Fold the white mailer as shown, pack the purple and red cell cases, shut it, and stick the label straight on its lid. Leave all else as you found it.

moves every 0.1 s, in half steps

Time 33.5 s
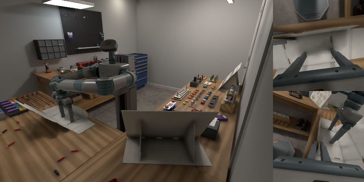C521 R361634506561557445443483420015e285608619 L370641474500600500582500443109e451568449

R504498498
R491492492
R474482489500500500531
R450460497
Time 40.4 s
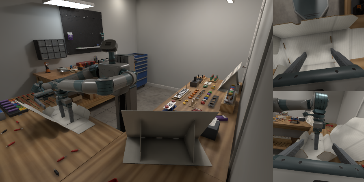C521 R343616490579526445442505419128e287616610 L370641474500600500582500442109e451568449

Re488460504
Re485448505
Re485444505
Re486444503
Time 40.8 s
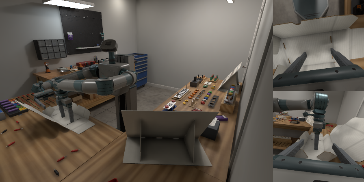C521 R343616490580526445442505418128e285609611 L370641474500600500582500442109e451568449

Re487442502
Re488440500
Re490442501
Re493454496
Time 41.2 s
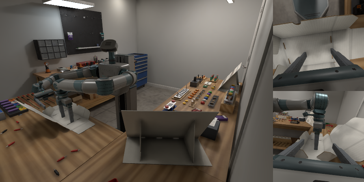C521 R343616490580526445442505418128e283600612 L370641474500600500582500442109e451568449

R498500499
hold
hold
hold
R503502499
